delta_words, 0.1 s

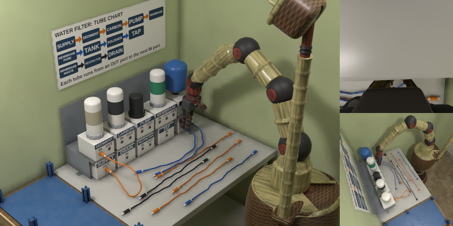R 86 1367 2233, -13 98 13, 69 -1 72, 12. Camera 1418, 0 50 87, 100 0 0

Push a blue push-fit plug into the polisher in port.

R right 3 down 1 near 3 tipaway 0 close 12
